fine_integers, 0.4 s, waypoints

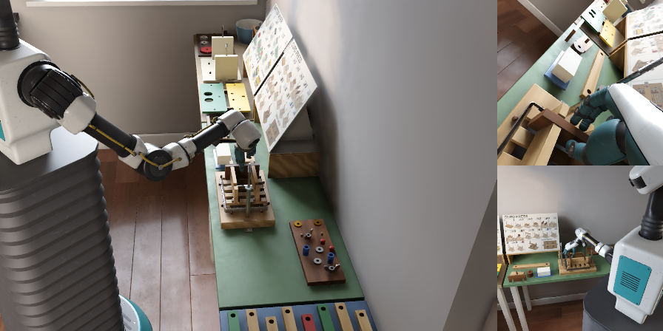R 580 -287 114, 7 -1 -100, 65 76 4, 18, tips 15 30 125, 24 63 125, 7 63 125, -10 41 65, -22 40 58. Base. Camera -561 -1348 1195, 61 55 -57, 68 -73 3
58049,-28697,11405,10692,28772,217,1832,1526,2974,12482,2405,6299,12507,657,6314,12475,-962,4077,6531,-2164,3951,5848,0,0,0

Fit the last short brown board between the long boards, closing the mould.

55518,-27125,15541,12426,28549,424,1877,1529,3003,12477,2406,6283,12507,657,6323,12481,-962,4068,6637,-2141,3952,5838,6,0,2
